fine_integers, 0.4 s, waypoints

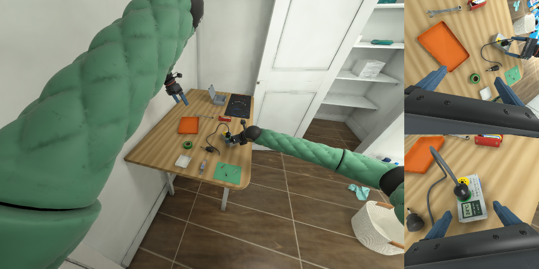R 890 -90 48, 59 37 -72, 54 -84 0, 95. L 957 254 258, 8 -41 -91, -69 -68 24, 110. Camera 153 9 659, 77 11 -62, 14 -99 0
89016,-8965,4772,-26282,-7675,-10601,9500,95692,25432,25801,25708,-10134,3182,11000

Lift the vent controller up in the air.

91060,-7693,2269,-26279,-7671,-10623,9500,95671,25423,25830,25705,-10135,3183,11000
